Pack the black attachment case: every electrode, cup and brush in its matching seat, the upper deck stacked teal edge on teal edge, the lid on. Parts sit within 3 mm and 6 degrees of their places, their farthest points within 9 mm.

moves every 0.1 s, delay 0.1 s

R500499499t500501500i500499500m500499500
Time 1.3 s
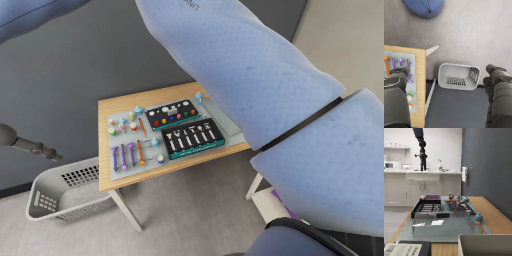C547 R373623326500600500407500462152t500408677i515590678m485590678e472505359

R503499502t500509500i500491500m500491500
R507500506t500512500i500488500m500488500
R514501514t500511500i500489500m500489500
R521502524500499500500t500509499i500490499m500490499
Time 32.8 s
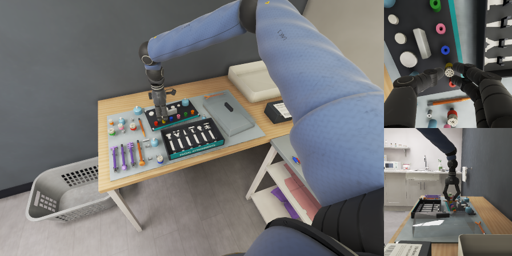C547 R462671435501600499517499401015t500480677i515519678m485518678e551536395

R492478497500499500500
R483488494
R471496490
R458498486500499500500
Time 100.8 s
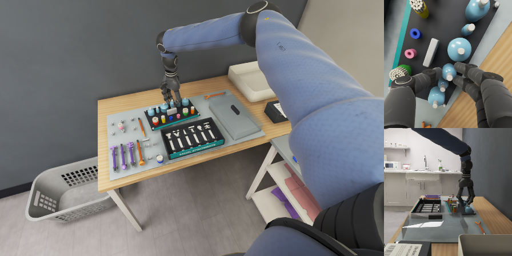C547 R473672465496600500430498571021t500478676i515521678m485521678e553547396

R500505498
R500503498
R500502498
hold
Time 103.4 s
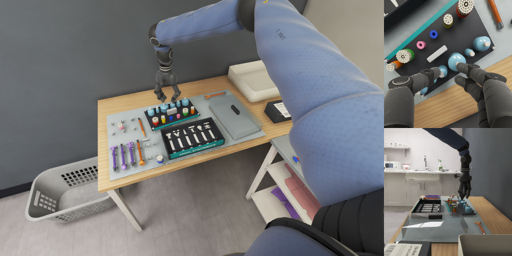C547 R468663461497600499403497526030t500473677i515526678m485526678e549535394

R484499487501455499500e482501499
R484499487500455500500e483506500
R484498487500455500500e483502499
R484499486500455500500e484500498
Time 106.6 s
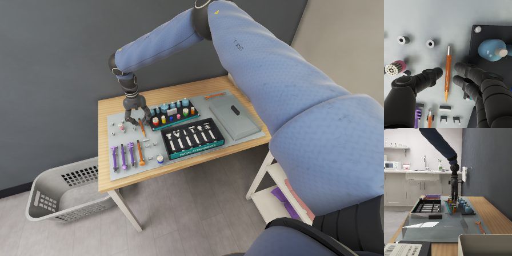C547 R431679431500600499592500539021t500478677i515522678m485521678e518539390

R500504499t500502500i500499500m500499500
R500501499t500500501i500499500
Rt500498501
hold
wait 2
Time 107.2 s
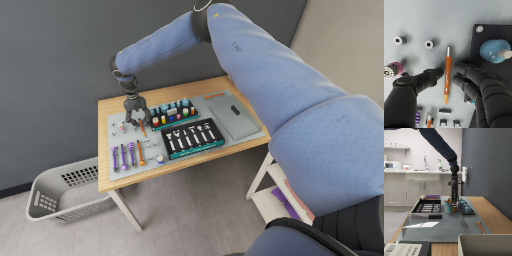C547 R431682431500600499592500539018t500480677i515520678m485520678e518541391

Rt500504500i500496500m500496500
Rm500495500
Rt500505500i500495500
Rt500505500i500495500m500495500
Rt500505500i500495500m500495500
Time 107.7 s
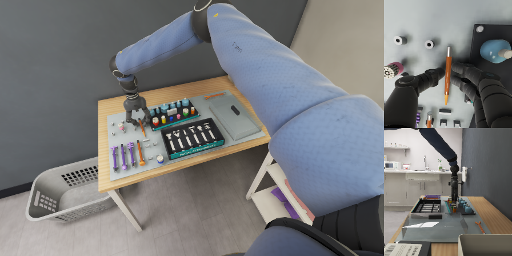C547 R430682431500600499592500539011t500483677i515517678m485516678e518541391

Rt500505500i500495500m500495500
Rt500501500i500495500m500498500
Rt500503498i500499499
Rt500504498i500499499m500498499
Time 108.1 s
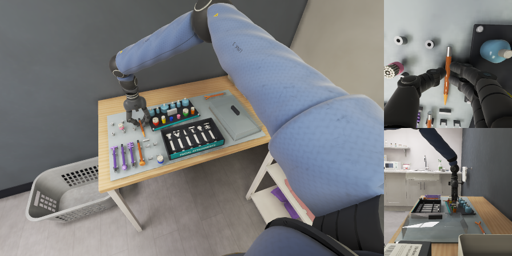C547 R430682431500600499592500539005t500485678i515513679m485513679e518541391

R498500500
R496499502t500505499i500497499m500497499
R492499505t500504499
R488499507e486515497
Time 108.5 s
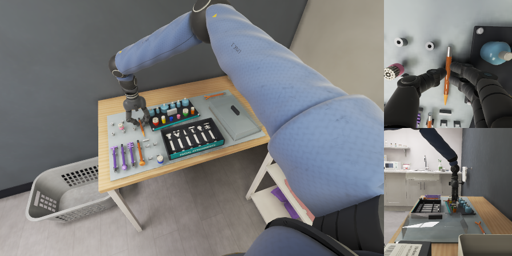C547 R430682432500600499592500539004t500486677i515513678m485513678e517541390

R486499508e486520497
R487499508e486517497
R490500506
R493499504
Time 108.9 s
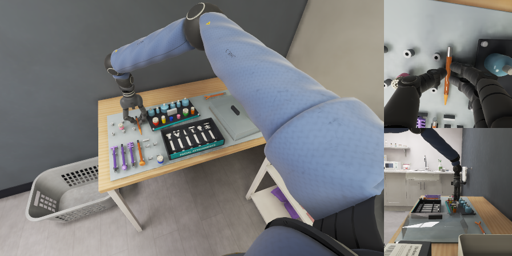C547 R425682436500600499592500539004t500486677i515513678m485513679e512546389

hold
hold
hold
hold
hold
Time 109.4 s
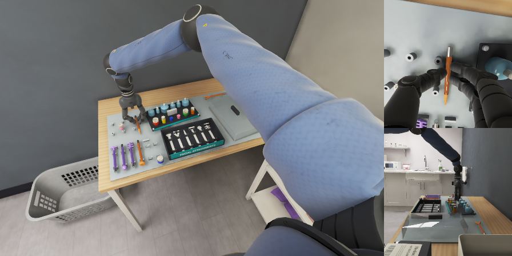C547 R424682437500600499592500539004t500487677i515513678m485513679e510547389

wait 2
Rt500502499i500498499m500497499
Rt500501500i500499500m500499500
Rt500499500i500501500m500501500
Rt500497500i500503500m500503500
Rt500496500i500504500m500504500
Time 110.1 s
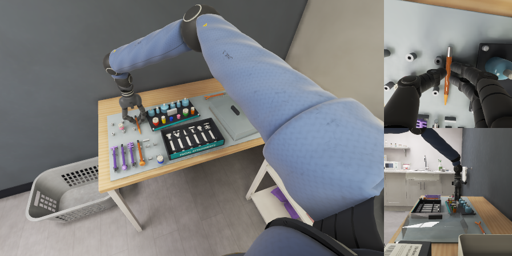C547 R424682437500600499592500539005t500486677i515514678m485513679e510547389

Rt500493500i500507500m500507500
Rt500492500m500507500
Rt500492500i500504500
Ri500501500m500504499
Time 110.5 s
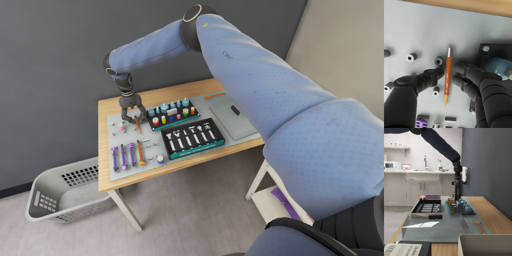C547 R423682437500600499592500539018t500479676i515520678m485520678e510547389

hold
R500496499t500499500i500499500m500499500
R500490498t500503499i500498499m500497499
R500482495m500496500
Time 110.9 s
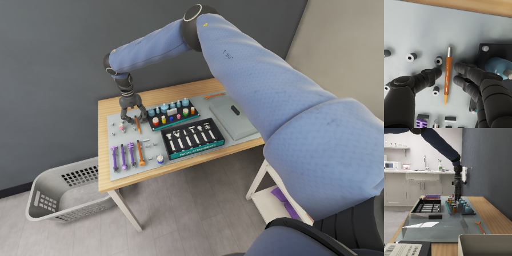C547 R424681437500600499592500539023t500476676i515520678m485522678e511547389

R502475488t500501500i500500501m500499500
R506475477500501500500i500499500
R511483463i500501501
R514493451500502500500t500501500i500499499m500499500
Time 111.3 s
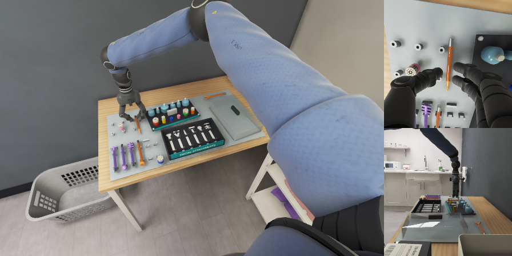C547 R425672430500600500592500538019t500478676i515519678m485520678e516540390

R517498443500502500500t500502500i500498500
R517498439499502500500m500498500
R517499436499502500500t500500501i500501500m500501500
R516500438499502500500i500502500
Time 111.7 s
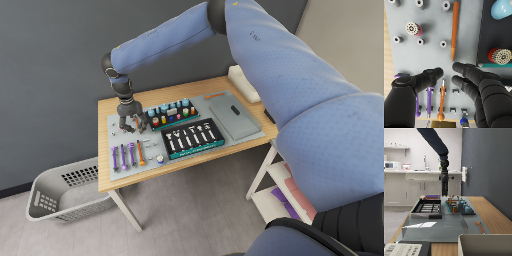C547 R432671407500600501593500536016t500479676i515518678m485518678e528536392

R516502444499502499500e511501502
R513505453499502499500
R508508467
R505509481499501500500
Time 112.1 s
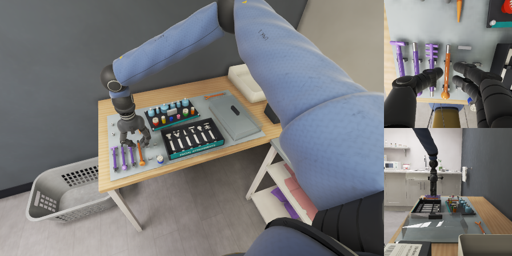C547 R438673386500600501594500533019t500478677i515520678m485520678e534536394

R502505492
hold
hold
R499503499t500501500i500499500m500499501
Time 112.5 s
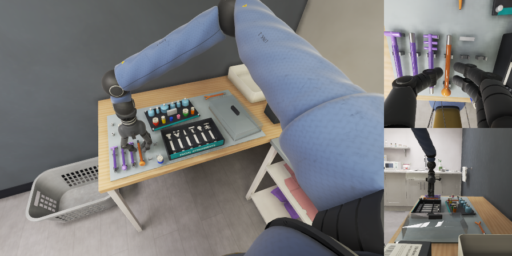C547 R439675383500600500595500533019t500478677i515520678m485520678e535538394

R499507499
R499510499m500499500
R499509499
R500507499
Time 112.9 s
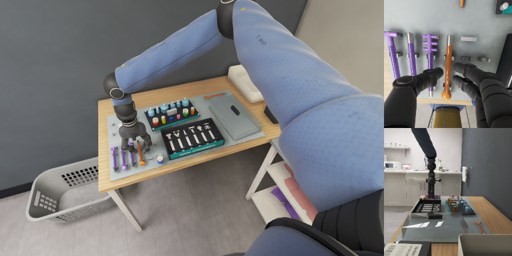C547 R439678383500600500595500533018t500479677i515519678m485519678e534540394

R500504499
hold
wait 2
Rt500506500i500495500m500496500
hold
